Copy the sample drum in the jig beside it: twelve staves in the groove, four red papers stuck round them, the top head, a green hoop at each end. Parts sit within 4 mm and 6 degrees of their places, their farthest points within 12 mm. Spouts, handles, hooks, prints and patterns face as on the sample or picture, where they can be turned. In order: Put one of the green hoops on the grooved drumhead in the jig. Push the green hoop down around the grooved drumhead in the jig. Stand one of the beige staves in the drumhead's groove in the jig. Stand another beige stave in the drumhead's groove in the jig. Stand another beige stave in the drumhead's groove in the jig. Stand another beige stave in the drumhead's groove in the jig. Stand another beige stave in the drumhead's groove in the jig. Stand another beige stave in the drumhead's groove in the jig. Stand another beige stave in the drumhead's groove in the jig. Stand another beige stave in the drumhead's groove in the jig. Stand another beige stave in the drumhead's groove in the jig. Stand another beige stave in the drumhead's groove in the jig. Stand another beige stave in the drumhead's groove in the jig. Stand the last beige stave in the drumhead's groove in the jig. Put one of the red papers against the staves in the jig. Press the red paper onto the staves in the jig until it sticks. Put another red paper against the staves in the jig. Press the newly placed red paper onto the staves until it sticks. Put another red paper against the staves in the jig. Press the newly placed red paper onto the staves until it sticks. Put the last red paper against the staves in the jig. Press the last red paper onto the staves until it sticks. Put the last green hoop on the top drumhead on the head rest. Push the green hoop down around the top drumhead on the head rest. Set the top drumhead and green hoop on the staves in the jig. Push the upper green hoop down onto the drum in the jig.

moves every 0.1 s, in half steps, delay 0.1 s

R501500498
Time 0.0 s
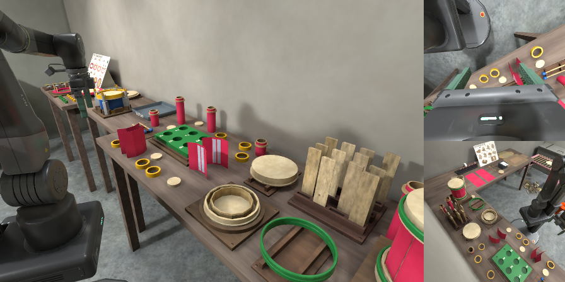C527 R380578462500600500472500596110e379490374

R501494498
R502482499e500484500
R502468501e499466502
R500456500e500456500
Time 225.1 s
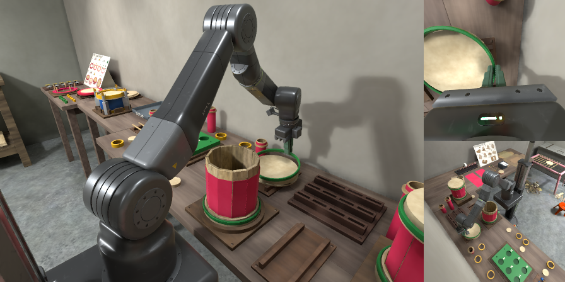C527 R572622458514598512574482565005e509507403

R498500499500500500507
hold
hold
hold
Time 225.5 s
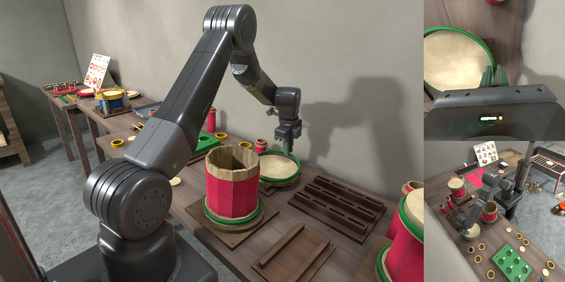C527 R572622458514598512574482565012e509507403

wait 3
R499492498500500500540
R499488496500500500540
R497480495500500500540
R492478491499500502540
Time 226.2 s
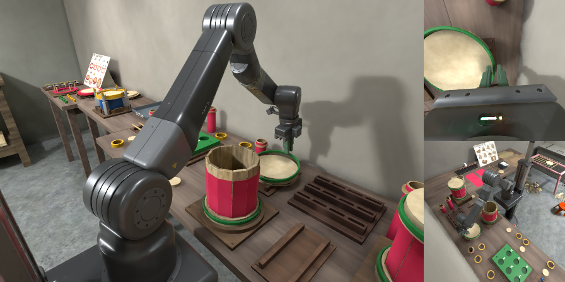C527 R572621458514598512574482565016e508506402

R475484478496500505540
R457494463491500510540
R443500451488500513540
R438500447485500515522
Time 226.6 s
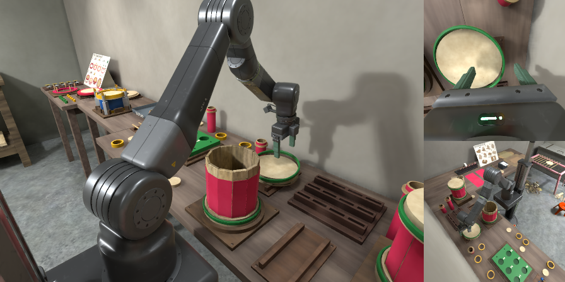C527 R565619452508599508574489566099e506503400

R449500454488500513500
R465498469493500510500
R482500482
R493498494498500501500
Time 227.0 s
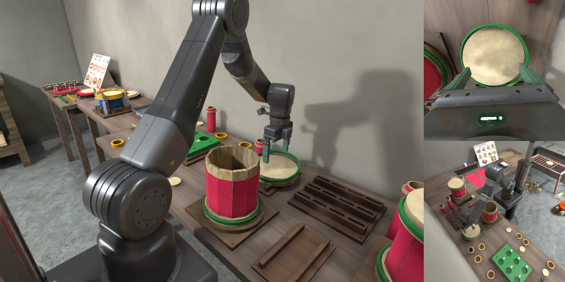C527 R555619444500600501575500566110e503499397

R499498498
hold
R502500499500498500500
R507500504500480500500
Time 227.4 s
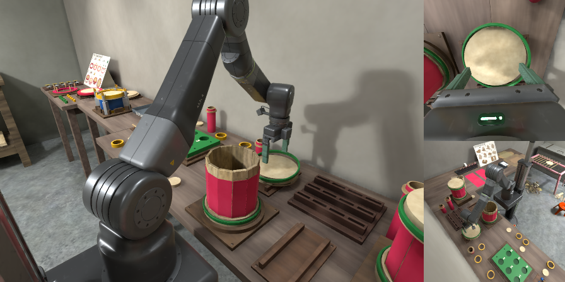C527 R555619444500600500575500567110e503499397

R512500510500458500500
R518500516500438500500
R524500519502426501500
R525500522502420501500
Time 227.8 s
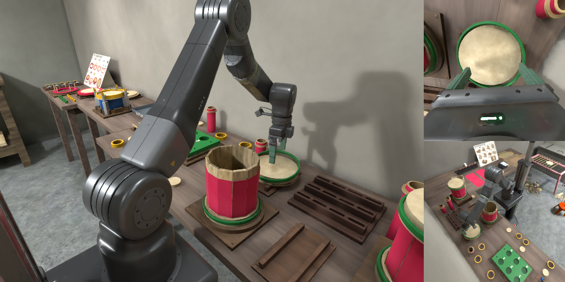C527 R559619447500600500547500588110e505501399

R525502522500418500500
R525502522500418500500
R526502520501418498500
R524500519501420498500
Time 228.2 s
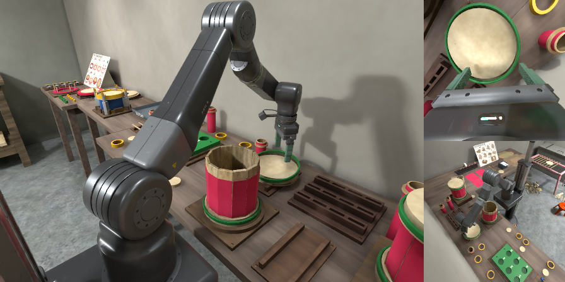C527 R564620452500600500487500599110e508506402

R524500519500424500500
R520500516500436500500
R514502510500452500500
R505510504500474500500
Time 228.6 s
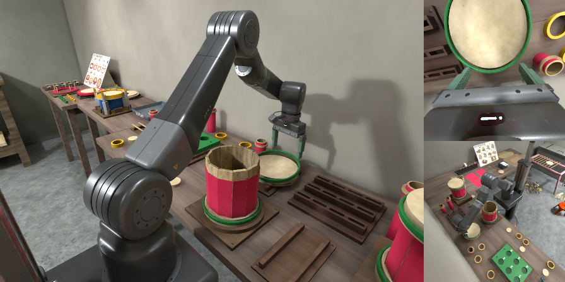C527 R569620456500600500439500579110e511510404

R502516501
R500520500
R502522501
R502522501
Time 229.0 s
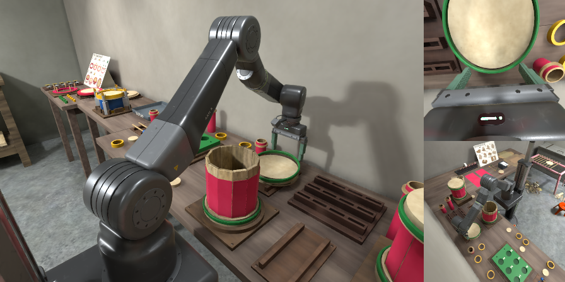C527 R570624457500600500434500575110e512513406

R502520499
R499518498
R499510498
hold
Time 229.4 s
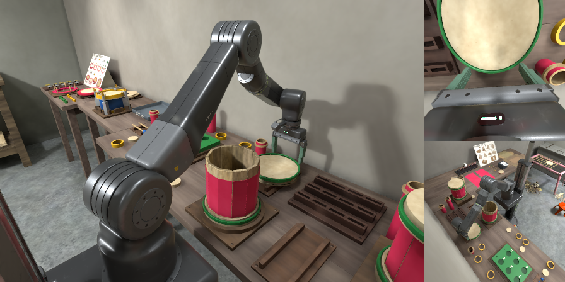C527 R570627457500600500434500575110e513515407

hold
R499498498
R501494498
R501484498
R497474495
R478474481
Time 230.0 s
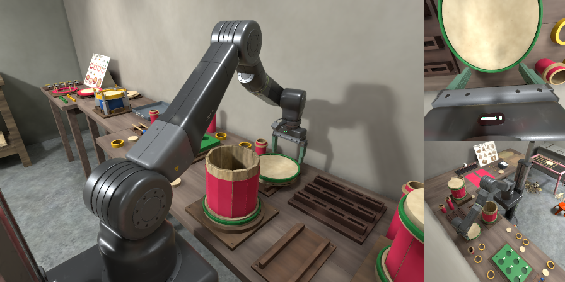C527 R571626457500600500434500575110e513515406

R458478463
R445478451
R442478448
R452482457
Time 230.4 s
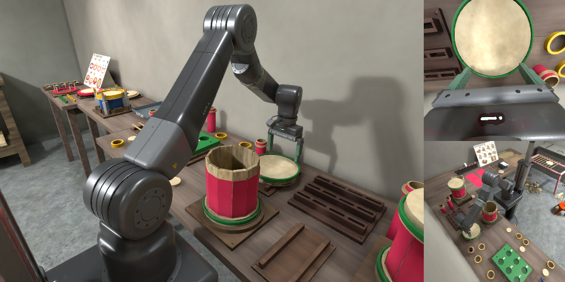C527 R563621450500600500434500575110e508506402

R467488470
R483494485
R493498494
hold
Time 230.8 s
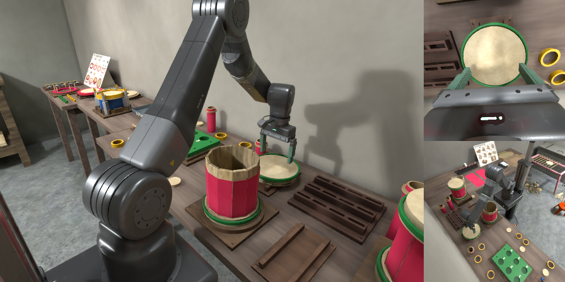C527 R556619444500600500434500575110e503499397

hold
R512500503500478500460
R524502509502454499460
R535506516502434499460
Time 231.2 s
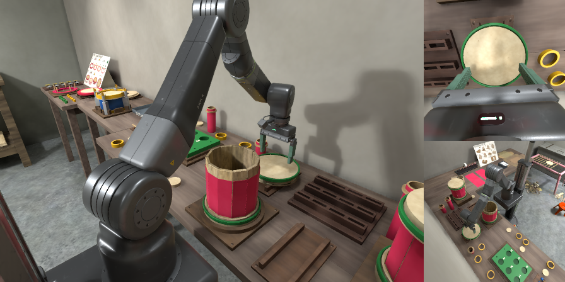C527 R556619444500600500429500571110e504499398

R540508520501422498500
R544508521501416496460
R544508521501414496460
R545506519501416496460
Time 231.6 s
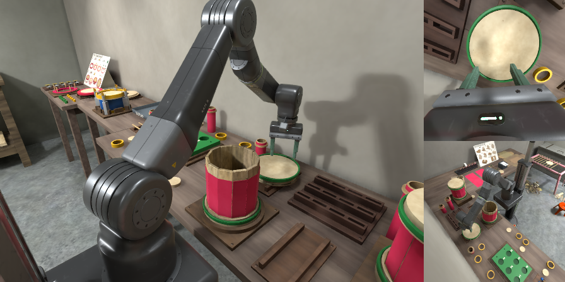C527 R565621449501600501403501523070e509505400

R543506518499420496460
R533506516499434496500
R524506511501452498468
R512512503501474498500
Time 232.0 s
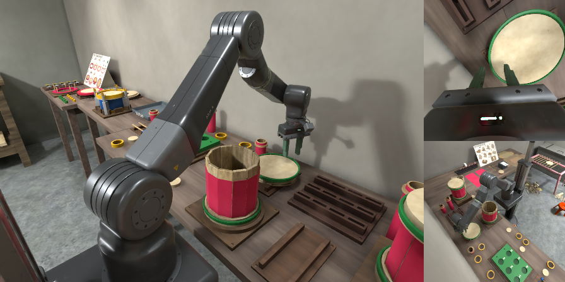C527 R574623453502600502406503466031e513511403

R504522499
R498524499
R498520499
R499510498
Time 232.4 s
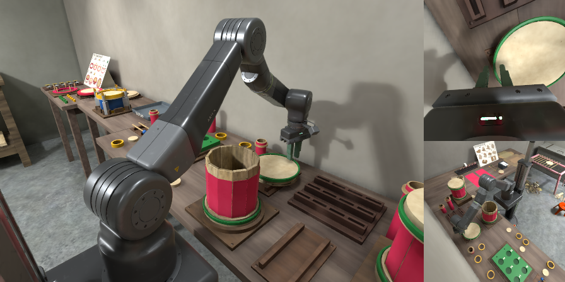C527 R576627454503600502411504455021e515514404

hold
hold
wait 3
R498498499500500500479
hold
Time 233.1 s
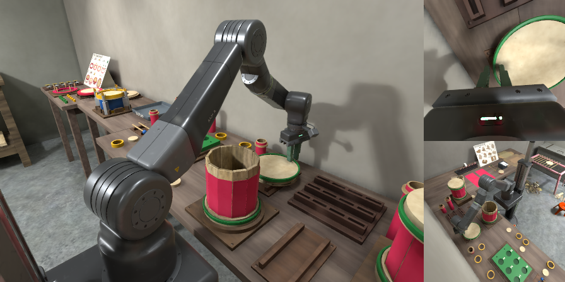C527 R576628454503600502411504455021e515515405

hold
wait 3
R501496498
R501492498
R499486498
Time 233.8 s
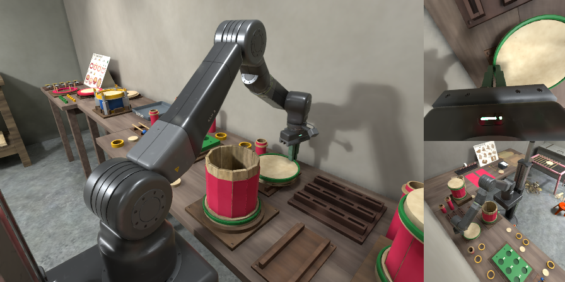C527 R575628454503600502411504455005e515515405

R499480498
R499480498
hold
hold
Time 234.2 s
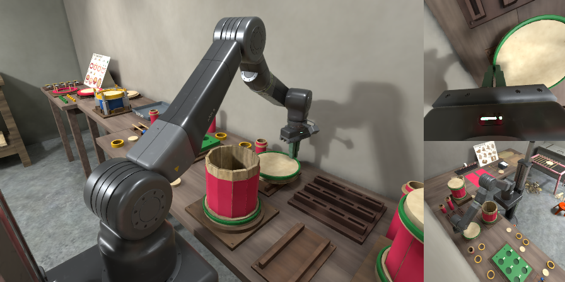C527 R576625454503600502411504455005e514513404

hold
R498464499
R498428499
R499402498
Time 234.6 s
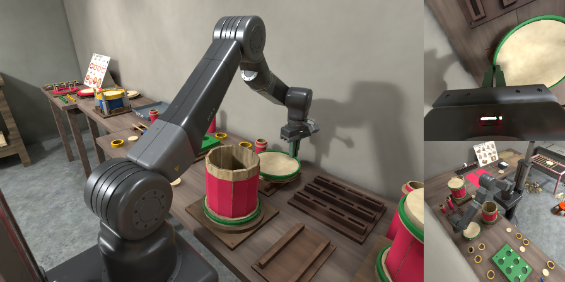C527 R576622454503600502411504455005e514512403

R499396496
R497390495
R494390492499500502500
R477400477
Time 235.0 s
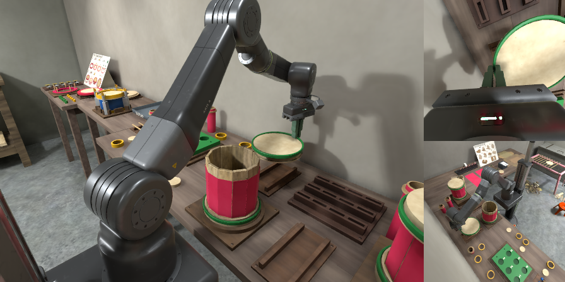C527 R575600453503600503411504455005e509502397

R462414458499500502500
R444440440499500504500
R431466426496500505500
R425486420496500505500
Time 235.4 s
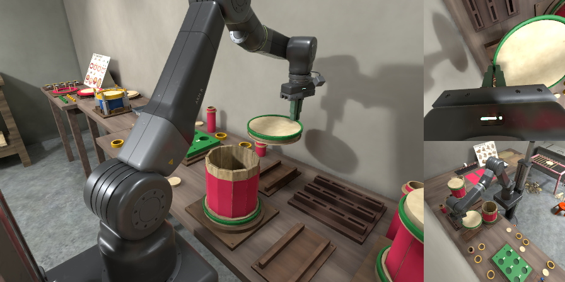C527 R568582445502600502411503455005e501490387

R424496418496500505500
R422500417496500505500
R422498417498500506500
R424498418498500506500
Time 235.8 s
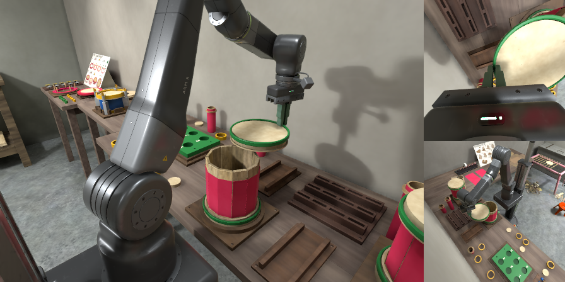C527 R552581428499600500411499455005e490479374

R427498421496500505500
R439498435496500505500
R455498452
R474498474499500504500
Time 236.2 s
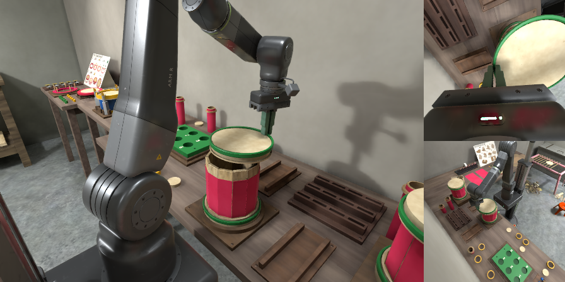C527 R537581412496600499411496455005e480472362

hold
hold
hold
hold
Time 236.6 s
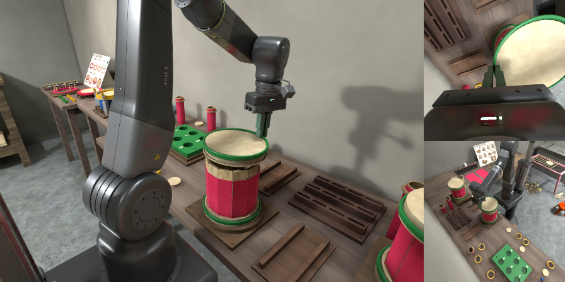C527 R533581409494600499411494455005e478470359

hold
R499510498498500499500
R499520498
R496522499
R497518497
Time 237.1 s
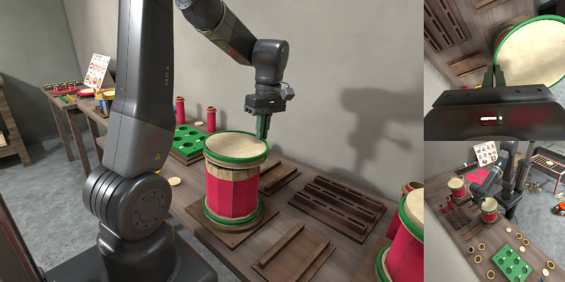C527 R533583409495600498411494455005e479471360

R493512494
R490504493503500497500
R489498495504500493500
R493496496504500493500
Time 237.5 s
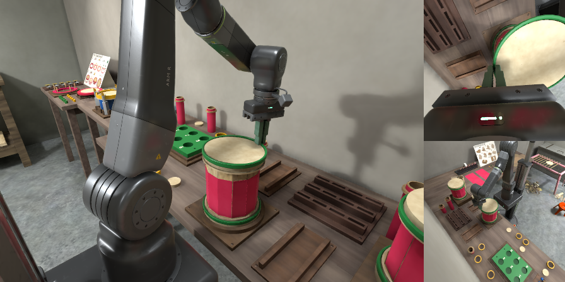C527 R532586408496600499411495455005e479471360

R497500497505500491500
R498502499505500491500
hold
hold
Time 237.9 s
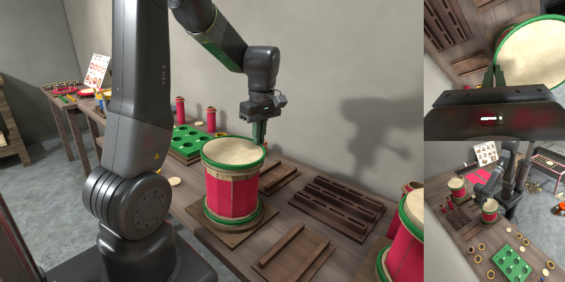C527 R531586408502600502411503455005e476470358

hold
R504500499
R506500500499500502500
R504502499496500507500
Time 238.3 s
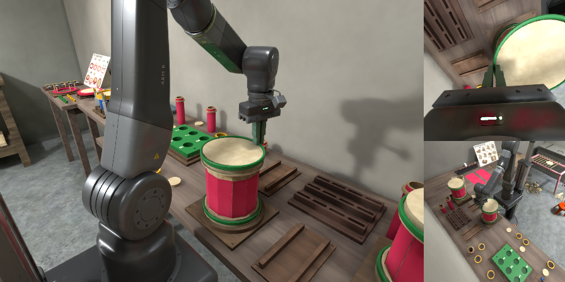C527 R532586408502600502411503455005e476470358

R502502499492500514500
R499500498
R497498497
R495496495504500495500
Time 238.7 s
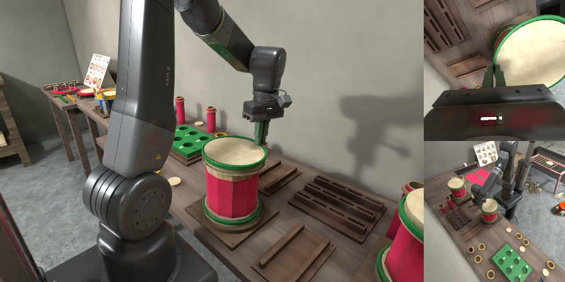C527 R532587408496600498411495455005e479471361

R495498496505500491500
R495498496505500489500
R496500499505500491500
R498500499504500495500
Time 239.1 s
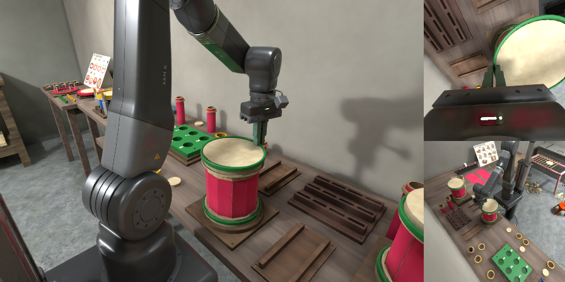C527 R532586407501600501411501455005e477470358

hold
hold
hold
R499508498501500496500
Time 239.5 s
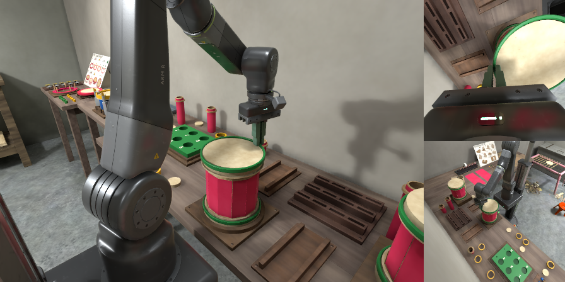C527 R531586407503600503411504455005e476470357

R499516498502500494500
R498520499502500494500
R498522499501500496500
R497514497
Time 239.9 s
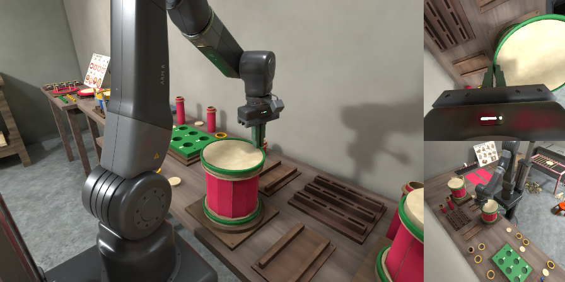C527 R531589407506600504411508456005e476470358

hold
R499502498
hold
R500498500
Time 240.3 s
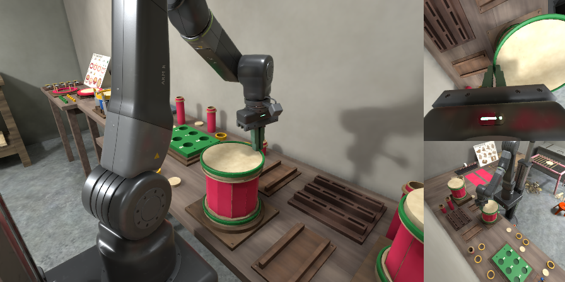C527 R531591407507600504411508456005e476470359

hold
hold
R499500498
R499500498500500500510
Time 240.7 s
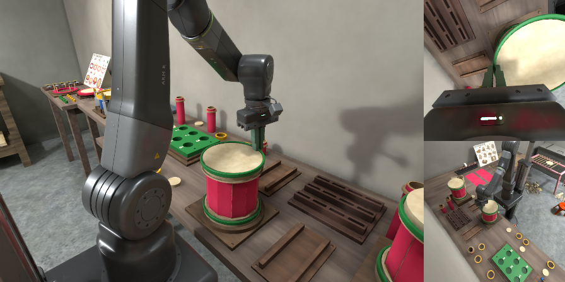C527 R531590407507600504411508455005e476470359

R499500498500500500507
hold
hold
hold
hold
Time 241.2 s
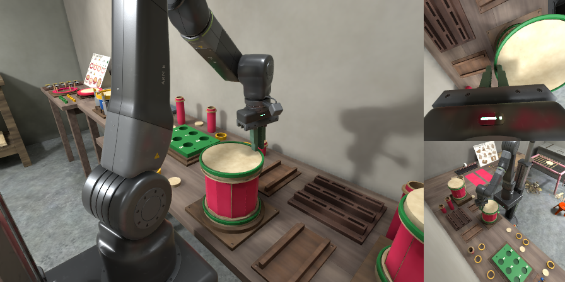C527 R531590407507600504411508455012e476470359

hold
hold
R498498499500500500540
R499494498501500498540
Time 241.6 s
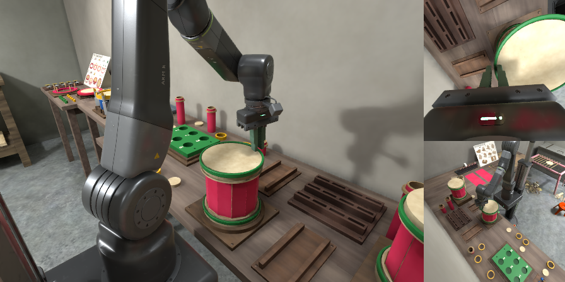C527 R531590407507600504411508455012e476470359

R499484498502500499540
R493476496500500500540
R473476486497500503540
R449478475496500505540
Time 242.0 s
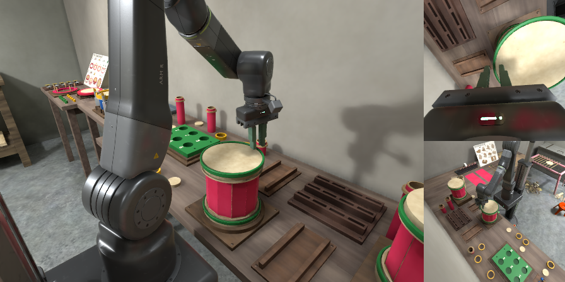C527 R531588407508600504411509456031e474469356

R431478466496500507540
R425476462495500509540
R438480468496500507540
R458488478496500505540
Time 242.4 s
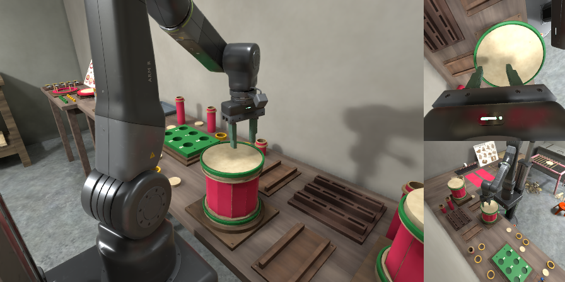C527 R517583400503600501411503455058e466467346

R480494490499500504530
hold
hold
hold
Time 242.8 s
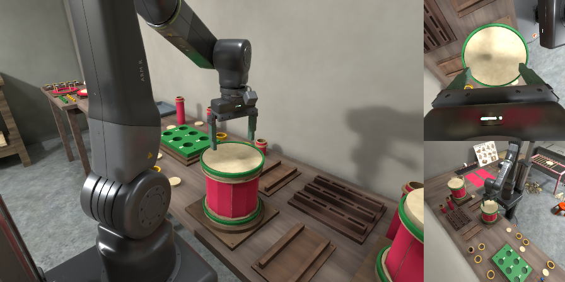C527 R512581398500600500411500455110e463466342

hold
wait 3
R499500502
hold
hold
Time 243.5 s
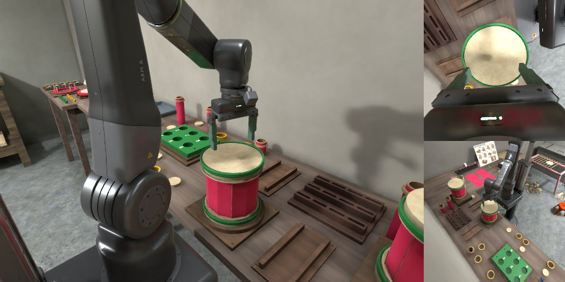C527 R512581398500600500411500455110e464466342

hold
R507504510500522500500
R516510523500548500500
R523514536500568500500
R527516543500582500500
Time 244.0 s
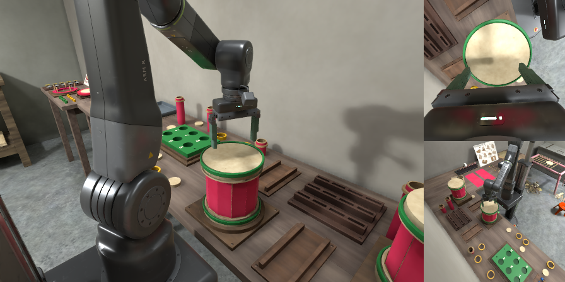C527 R513582400500600500404500471110e465467345

R529516546500586500500
R527514543500582500500
R521512535500570500500
R516510525502552501500
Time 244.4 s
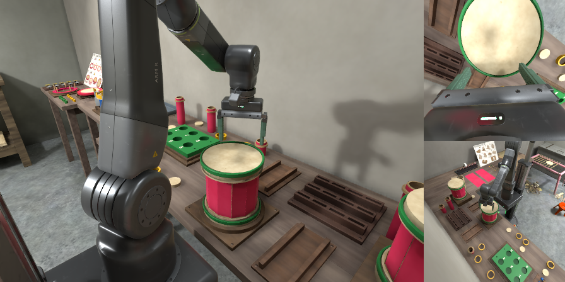C527 R519585410500600499405500532110e471469356

R509514513502528501500
R501520502
R499520498
R499518498
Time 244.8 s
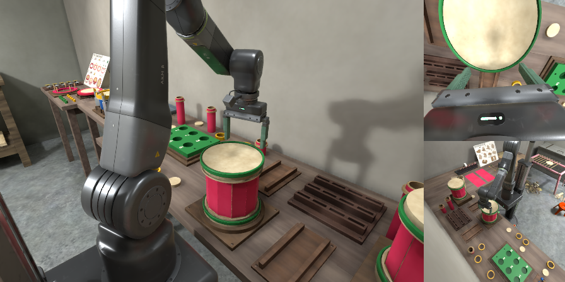C527 R522589414499600500416500555110e474470361

R501518498
R499522498
R499522498500500500500
R499522498
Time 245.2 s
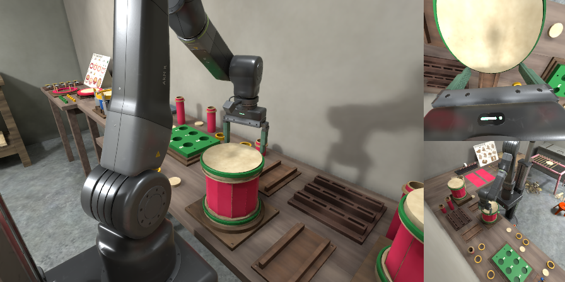C527 R522593414499600500416500554110e476471364

hold
hold
hold
R500506500
R500494500
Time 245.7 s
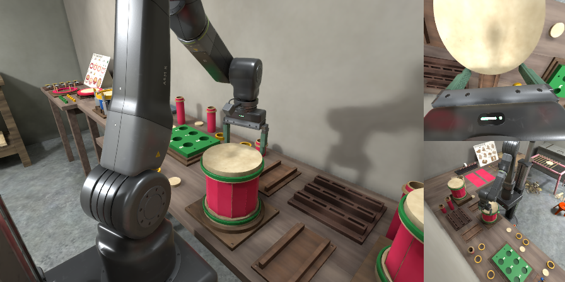C527 R522594414500600500416500554110e476472365

R500472500
R497452495
R484456475
R471470454
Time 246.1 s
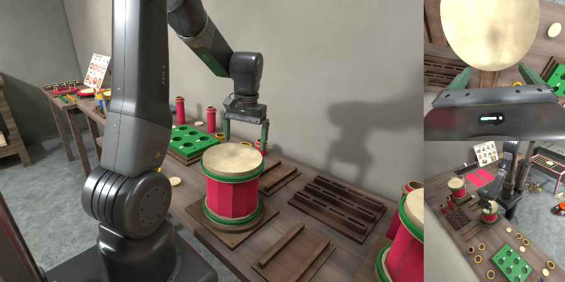C527 R522589414500600500416500554110e474470361

R461476439
R458476434
R463480446
R475486462
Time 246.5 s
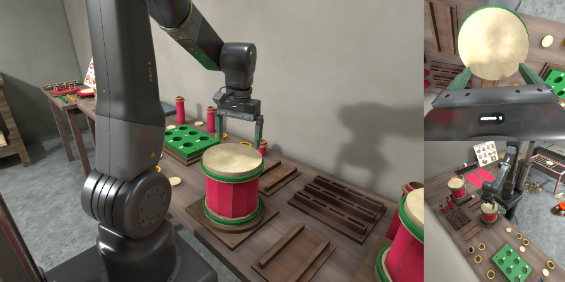C527 R514583402500600500416500554110e466467347

R489492480
hold
R500500500
hold
